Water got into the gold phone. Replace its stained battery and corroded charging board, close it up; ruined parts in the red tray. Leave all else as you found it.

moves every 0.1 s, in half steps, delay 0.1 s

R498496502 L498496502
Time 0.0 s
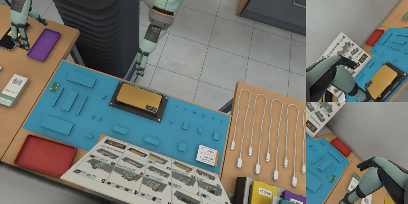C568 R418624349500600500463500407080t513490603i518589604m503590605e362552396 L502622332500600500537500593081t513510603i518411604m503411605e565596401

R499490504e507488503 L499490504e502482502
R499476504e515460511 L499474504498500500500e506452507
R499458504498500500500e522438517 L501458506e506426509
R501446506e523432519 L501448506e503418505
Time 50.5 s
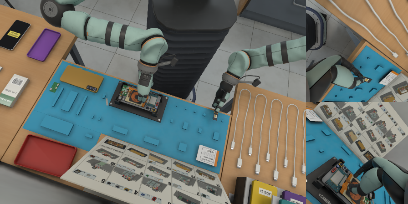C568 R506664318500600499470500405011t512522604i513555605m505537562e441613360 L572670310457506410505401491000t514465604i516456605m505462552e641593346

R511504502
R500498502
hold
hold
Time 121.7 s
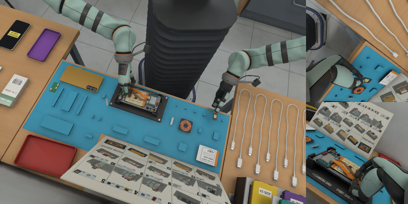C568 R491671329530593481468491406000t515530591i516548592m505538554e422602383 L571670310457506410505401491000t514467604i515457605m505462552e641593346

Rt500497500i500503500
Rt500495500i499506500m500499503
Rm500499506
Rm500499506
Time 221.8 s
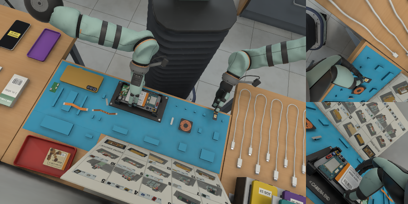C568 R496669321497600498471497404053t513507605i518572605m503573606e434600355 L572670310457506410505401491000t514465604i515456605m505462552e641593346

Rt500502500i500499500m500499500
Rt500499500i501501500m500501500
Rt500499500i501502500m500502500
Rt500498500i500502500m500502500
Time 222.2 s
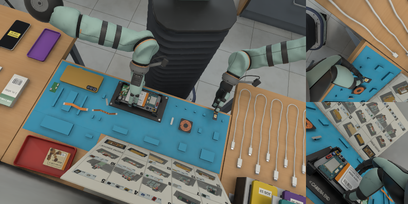C568 R496669321497600498471497404056t513505605i518574605m503574606e434600355 L572670310457506410505401491000t514465604i515456605m505462552e641593346

Rt500497500i500502500m500503500
Rt500496500i500503500m500503500
Rt500496500i500501500m500502500
Rt500496500
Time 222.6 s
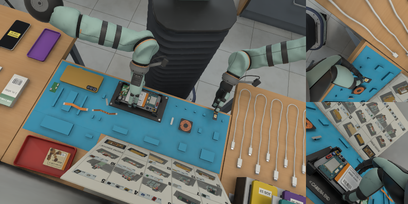C568 R496669321497600498471497404062t513502605i518577606m503577606e434600355 L572670310457506410505401491000t514465604i515456605m505462552e641593346

Rt500498500
R500496502
R500492502t500501500
R498488500i500501500
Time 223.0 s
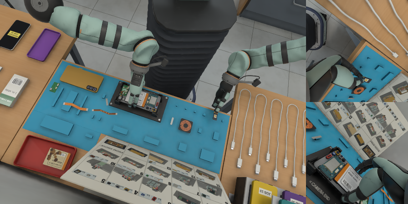C568 R496669321497600497471497404064t513500605i518576605m503577606e434600355 L572670310457506410505401491000t514465604i515456605m505462552e641593346

R500480500
R500478502
R501486504
hold
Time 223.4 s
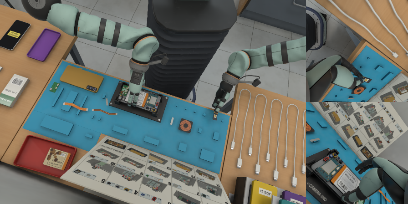C568 R496665321497600497471497404064t513501605i518577606m503577606e433598355 L572670310457506410505401491000t514465604i515456605m505462552e641593346

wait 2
Rt499500500i499501500m500497499
Rt500496500i498505500m500482494
Rt499492499i496509499m501467480
Rt500490499i496510499m502466468
Rt500492499m502478467
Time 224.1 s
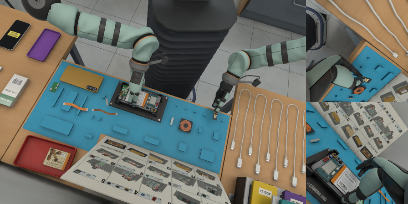C568 R496665321497600497471497404060t513498604i516583605m504559599e433598355 L572670310457506410505401491000t514465604i515456605m505462552e641593346

Ri498503499m501491479
hold
Rm500499495
Rt500501501i500498501m500500496
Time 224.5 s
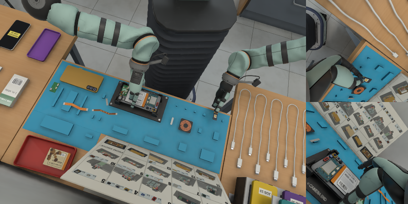C568 R496665321497600497471497404060t513490603i513589604m505537566e433598355 L572670310457506410505401491000t514465604i515456605m505462552e641593346

R498498502500496500500t500507501i500492501
R497498503500488500500t500510499i500489497
R495496503500480500500t500512494i500489492
R493498504500472500500i500488487
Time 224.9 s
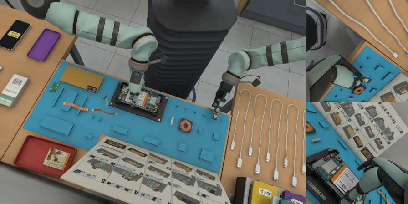C568 R495666321497600497477497403049t512496603i513578603m505537562e432596356 L572670310457506410505401491000t514465604i515456605m505462552e641593346

R491498504500468498500i500490490
R489498507500466498500t497499492i501490494
R489498507500464498500i501491498e480460511
R489498505500464500500t499500488i501489500
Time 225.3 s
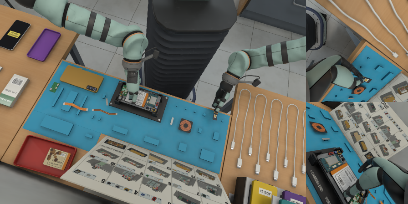C568 R493666322499600497502497400030t514508601i513565592m505537562e427588359 L572670310457506410505401491000t514465604i515456605m505462552e641593346

R489496505500466500500t500506492i501488500
R489498505500466498500t501510495i501495500
R489498505500466498500t501510498i501495500
R489498505500466498500t501510499
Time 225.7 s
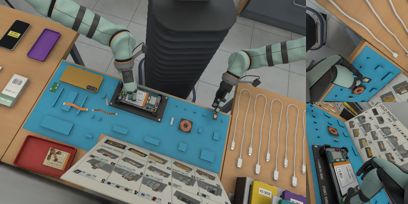C568 R490666322500600496529496404019t514514591i515554592m505537562e423581362 L572670310457506410505401491000t514465604i515456605m505462552e641593346

R491498504500464498500t501509500
R489498505500464500500t501510500
R489498505500466500500t500501499i501495498
R491496504500466498500t500497500i500499500
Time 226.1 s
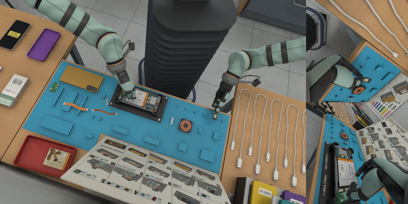C568 R488666323501600496554496416006t515525591i515552592m505537562e421575364 L572670310457506410505401491000t514465604i515456605m505462552e641593346

R491496506502466498500t500501499
R489498507502466500500t500503500
R489498505500464500500t500504500
R491498504500464498500t500504498i500496498m500500499
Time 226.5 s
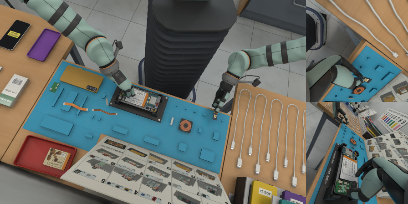C568 R485666324503600497574496433005t515526591i515550592m505537562e421570364 L571670310457506410505401491000t514465604i515456605m505462552e641593346

R491498504500466498500t500501500i500501500m500500501
R491500504500466500500t500501500m500500501
R491500504500468500500
R491498504500470500500
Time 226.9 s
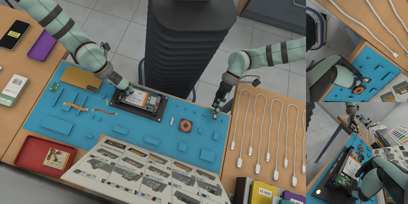C568 R483667324505600497589494456003t515527590i515551592m505537563e423566360 L571670310457506410505401491000t514465604i515456605m505462552e641593346

R493504506500478500500m500500499
R495514505502486500500
R497512505502492502500
R498502502
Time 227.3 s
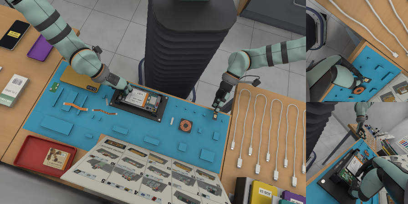C568 R481669325506600499595494470004t515528590i515551592m505537562e425567357 L571670310457506410505401491000t514465604i515456605m505462552e641593346

hold
hold
R502506502
R502516502
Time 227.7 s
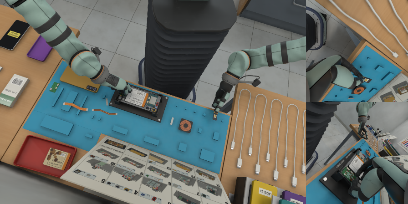C568 R481669325505600499595495470004t515528590i515551592m505537562e425567357 L572670310457506410505401491000t514465604i515456605m505462552e641593346

R502514502
R502508502
hold
hold
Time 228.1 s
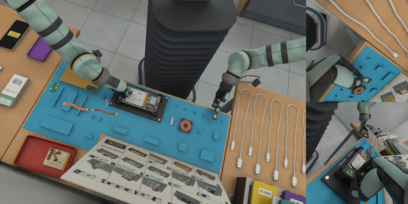C568 R481672325505600499595495470003t515528590i515551591m505537562e425570357 L571670310457506410505401491000t514465604i515456605m505462552e641593346

R500498502i499500500
Rt500502500i500498500
Rt500505500i500496500
hold
Rt500499500i500496501
Ri500496501
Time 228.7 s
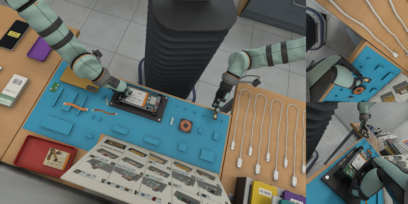C568 R481672325505600499595495470000t515530591i515548591m505537562e425570357 L572670310457506410505401491000t514465604i515456605m505462552e641593346

Rt500501499i500499500
Rt500504498i500498498m500500498
Rm500500497
Rt501505499i501497499
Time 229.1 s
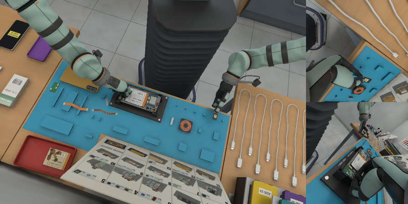C568 R481672325505600499595495470000t515529590i516547591m505537561e425570357 L572670310457506410505401491000t514465604i515456605m505462552e641593346

Rm500500497
hold
Rt500504498m500500497
hold
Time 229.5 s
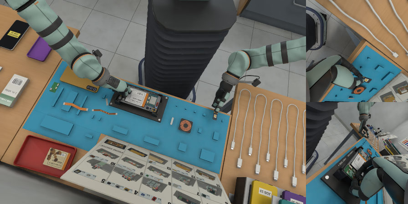C568 R481672325505600499595495470000t515530591i516547592m505537557e425569357 L572670310457506410505401491000t514465604i515456605m505462552e641593346

hold
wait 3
R502496502
R502492502
R500490502
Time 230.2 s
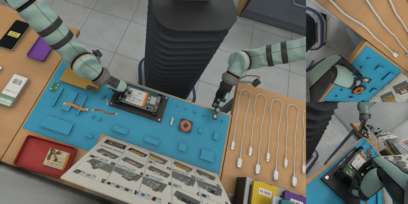C568 R481672325505600499595495470000t515530590i516546592m505537556e425569357 L571670310457506410505401491000t514465604i515456605m505462552e641593346

R500486502
R502484502
hold
hold
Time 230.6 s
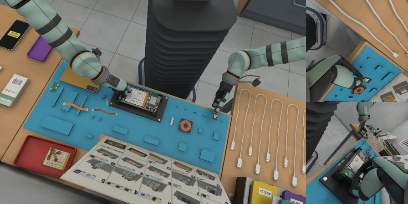C568 R481670325505600499595495470000t514530590i516546592m505537556e425567357 L572670310457506410505401491000t514465604i515456605m505462552e641593346

hold
R498482500
R494468499
R487466497500506500500
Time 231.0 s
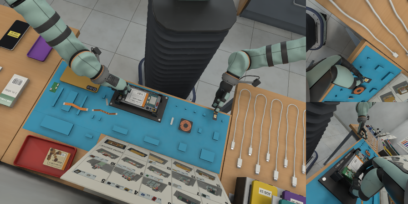C568 R480667324505600499595495470000t514531590i516546592m505537556e425564358 L571670310457506410505401491000t514465604i515456605m505462552e641593346

R477470491500514500500
R466482487500522500500
R457492483500528500500
R452496480500532500500
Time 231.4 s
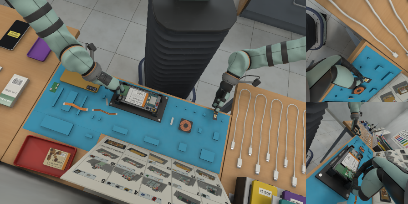C568 R473663321505600498589495455000t514531590i516546592m505537556e422561363 L572670310457506410505401491000t514465604i515456605m505462552e641593346

R448498479498536500500
R446498477498536500500
R448496477500536500500
R448496477500536500500t502504499m500501499
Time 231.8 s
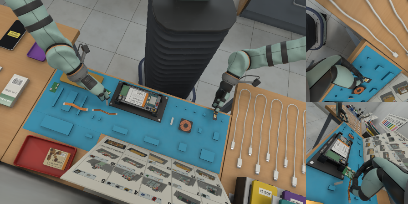C568 R461663316504600497574495433000t514531590i516546592m505537556e419562369 L571670310457506410505401491000t514465604i515456605m505462552e641593346

R448496477498538500500
R449496475498538500500
R451496472498536500500
R453496472500536502500
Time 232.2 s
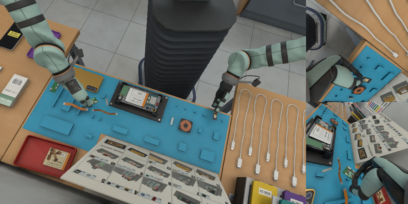C568 R451663310504600496555494416000t515531591i516546592m505538555e417564373 L571670310457506410505401491000t514465604i515456605m505462552e641593346

R454496469500536502500
R457496463498536500500
R459496462498536500500
R460496460498536502500
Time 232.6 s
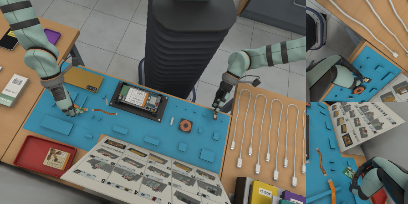C568 R439663302502600495526495404000t516531591i516546592m505538555e417567374 L571670310457506410505401491000t514465604i515456605m505462552e641593346

R462496457498536502500
R464496457500536500500e510510473
R464496457500536500500e513506468
R463494455498536502500
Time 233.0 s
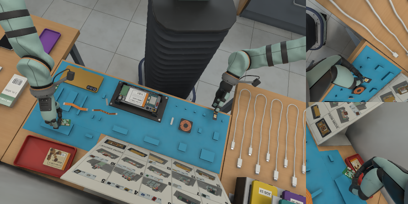C568 R431663293501600495502495400000t516531591i516546592m505538555e418569370 L571670310457506410505401491000t514465604i515456605m505462552e641593346

R462494457498538502500
R462496457498538502500
R463496455498536502500
R466496457500534502500
